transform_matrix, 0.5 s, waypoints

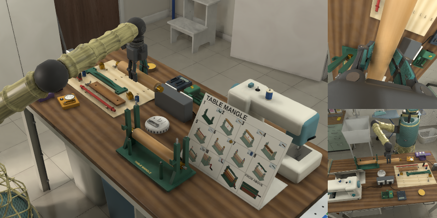R 853 -163 253, 1 1 -100, 94 33 1, 49. Base. Camera 345 -1745 1204, 30 76 -57, 93 -38 -1
matrix: -0.334 0.943 0.005 0.853 0.943 0.334 0.008 -0.163 0.005 0.008 -1.000 0.253; gripper: 0.049
base: 0.000 0.000 0.000

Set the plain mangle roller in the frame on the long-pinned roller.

matrix: -0.333 0.943 0.001 0.827 0.943 0.333 0.001 -0.351 0.000 0.002 -1.000 0.300; gripper: 0.039
